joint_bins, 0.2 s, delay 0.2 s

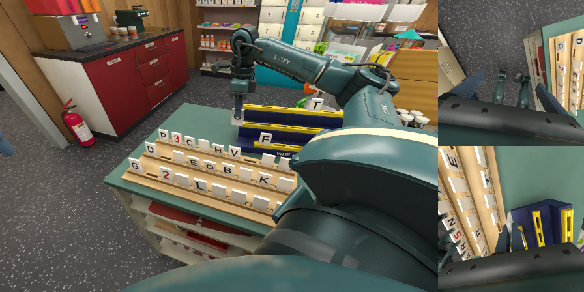R joints 87 78 -74 96 -89 103 -15, 419 -452 179, 0 1 -100, 55 -83 0, 6. L joints 124 28 -100 90 -61 97 -119, 448 106 307, 0 0 -100, 0 -100 0, 110. Torso joints 341. Base. Head -43 41. Camera 91 -57 476, 55 -51 -66, -68 -73 0

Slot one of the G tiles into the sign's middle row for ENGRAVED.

124 146 131 113 126 127 91 0 128 128 128 128 128 128 128 255 128 128 128 128 128 128
